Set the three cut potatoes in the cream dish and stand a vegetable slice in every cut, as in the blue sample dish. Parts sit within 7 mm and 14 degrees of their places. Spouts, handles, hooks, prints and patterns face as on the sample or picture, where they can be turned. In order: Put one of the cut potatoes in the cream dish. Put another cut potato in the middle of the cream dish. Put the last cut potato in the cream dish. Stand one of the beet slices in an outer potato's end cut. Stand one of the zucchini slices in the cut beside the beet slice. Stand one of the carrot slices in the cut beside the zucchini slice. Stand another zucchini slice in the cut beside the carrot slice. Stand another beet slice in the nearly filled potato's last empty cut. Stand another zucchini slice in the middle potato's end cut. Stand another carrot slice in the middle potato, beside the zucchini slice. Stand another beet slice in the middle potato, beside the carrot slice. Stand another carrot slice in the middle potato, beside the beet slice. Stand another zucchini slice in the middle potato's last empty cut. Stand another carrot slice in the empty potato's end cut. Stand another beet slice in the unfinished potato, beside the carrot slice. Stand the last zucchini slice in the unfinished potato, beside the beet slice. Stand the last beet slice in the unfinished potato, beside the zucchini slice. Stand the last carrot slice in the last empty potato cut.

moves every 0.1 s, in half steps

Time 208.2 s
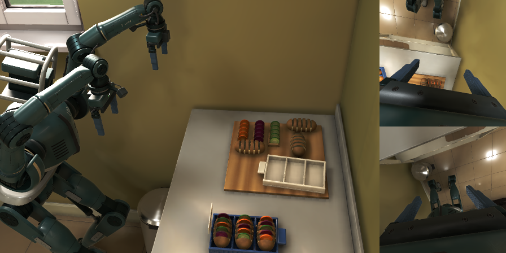C538 R422714535501600500476501403110e370676484 L463699609500600499524501597110e395674596

hold
R500496500 L500496500
R500482500e500482500 L500482500e500482500
R500466500e500464500 L500466500e499464499
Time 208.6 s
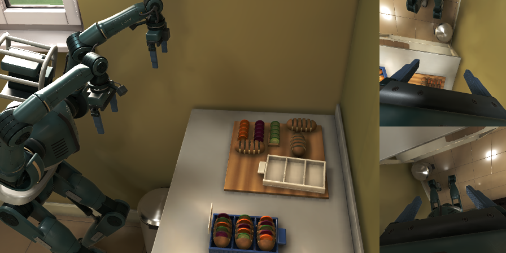C538 R422710535501600500476501403110e370674484 L463696609500600499524501597110e395673596

R499456501e500456500 L499454501e500456500
R500448500e500458503 L500448500e504458504
R500450500e500458503 L500452500e504460504
R500460500e500460500 L500462500e500460500
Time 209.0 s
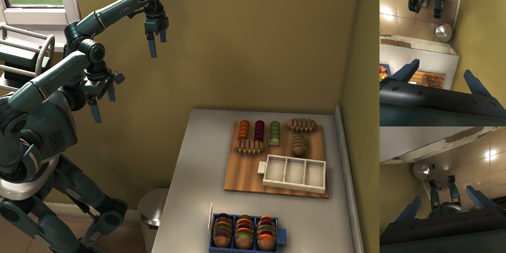C538 R422700535501600500476501403110e370665484 L463686609500600499524501597110e396663597

R500462500e500460500 L500462500e499460499
R500462500e500460500 L500460500e500460500
R500464500e501462499 L500464500e499460499
R500474500e502462496 L500474500e495462494
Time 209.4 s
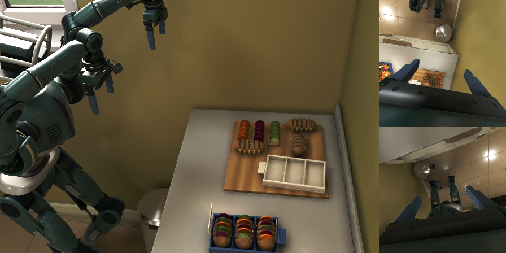C538 R422692535501600500476501403110e370656484 L463678609500600499524501597110e395654597

hold
hold
hold
hold
hold
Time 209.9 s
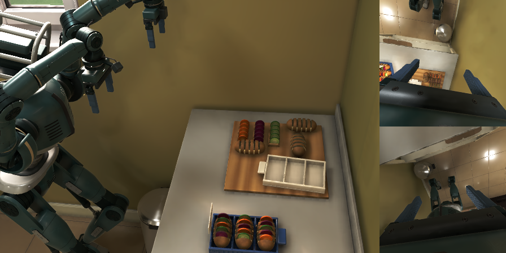C538 R422691535501600500476501403110e370653484 L463677609500600499524501597110e395651596

B500500499
B502498493
B505495482
B509491469
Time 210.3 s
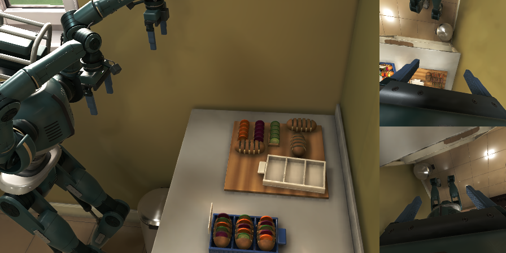C538 R422691533501600500473500404110e369653482 L464677606500600499527501596110e396651594

B512488458
B515486449
B517483441
B518481434
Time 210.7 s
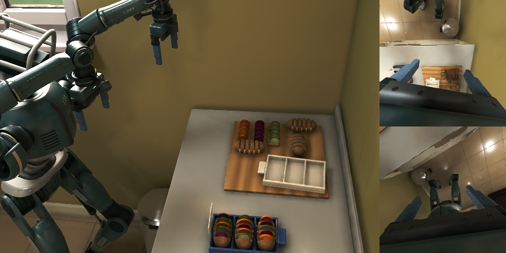C538 R419691510501600500457500410110e359653471 L474677574500600499544501590110e404651577

B519480428
B520479425
B521479425
B520479427
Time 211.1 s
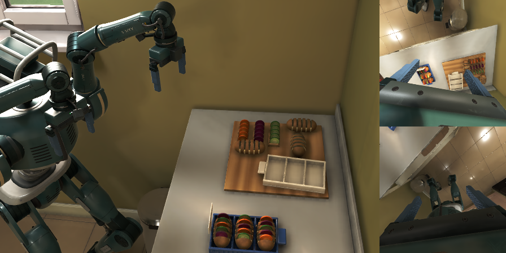C538 R409691481501600500437501422110e342653458 L477677531500600499563501578110e410651551

B519480430
B518481435
B516483442
B514486450
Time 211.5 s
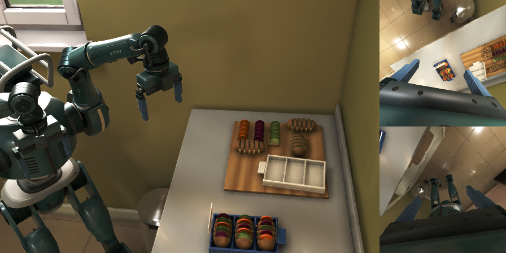C538 R395691460501600500423501436110e324653450 L472677496500600500577500564110e410651528

B511489460
B508492471
B505496483
B503500494
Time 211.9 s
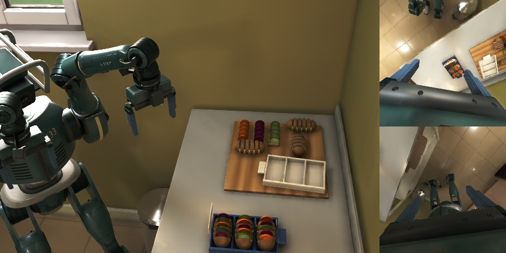C538 R388691452501600500418501442110e316653447 L468677482500600500582500558110e408651517

B510504497
B523508493
B537513487
B547516484
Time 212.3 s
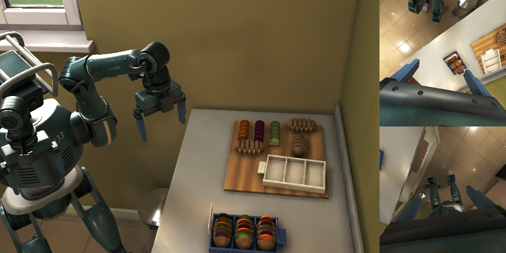C538 R397691445501600500417501444110e322653443 L476677472500600499583500555110e416651510

B552518482
B552517482
B547516484
B537513487
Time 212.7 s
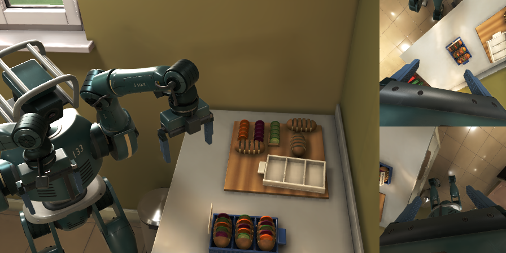C538 R410691430501600500414501448110e337653430 L491677453500600499586501551110e434651492

B524508491
B510503496
hold
hold
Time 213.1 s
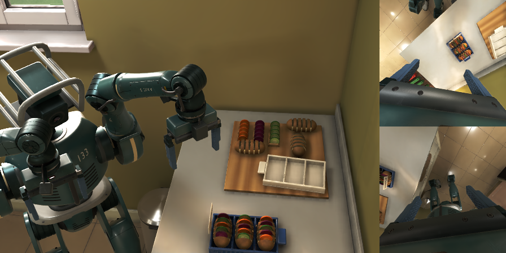C538 R413691425501600500414501450110e341653426 L495677448500600499587501550110e439651487

hold
hold
hold
hold
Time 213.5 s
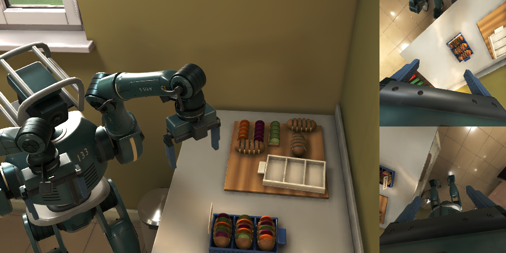C538 R413691425501600500414501450110e340653427 L495677448500600499587501550110e438651487

L508508512500500500460e496502496
L519518526500500500460e493504493
L534530545500504500460
L545542560501506499500
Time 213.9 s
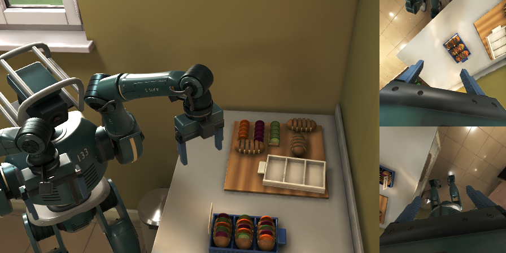C538 R413691425501600500414501450110e340653427 L501682455500600499587501548086e437652487

L554548570503508497500
L557550573504512499500e516488520
L555552574504514499500e522494512
L557552576504514496500e523502501
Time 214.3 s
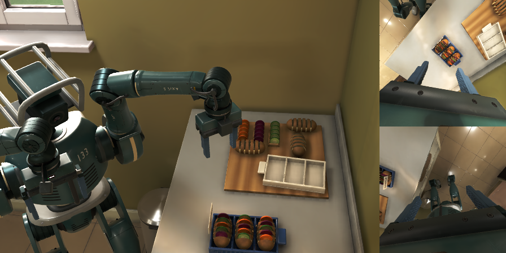C538 R413691425501600500414501450110e340653427 L513694471501600502591498540069e441650490

L557550573504512496500e527500502
L555550574503512497500e533504497
L557552576503514497500e538504500
L557552573506514497500
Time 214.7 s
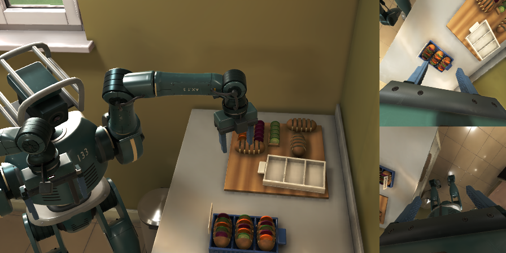C538 R413691425501600500414501450110e340653427 L526705487504600503595496531069e448651490

L555550574506514497500e548506505
L555550574504514496500e549508509
L557552573503514494500
L555552574504514496500
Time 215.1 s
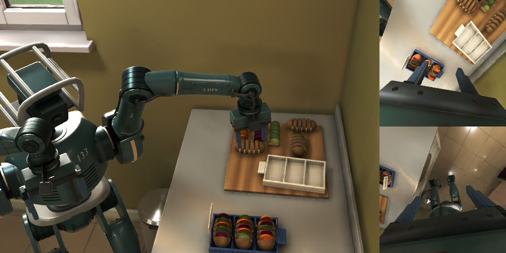C538 R413691425501600500414501450110e340653427 L539717504507600506598492520069e460652493

L555550574503514497500
L558550574503512497500e561508542
L558552574503512494500e559510546
L557552573503514494500e559516546
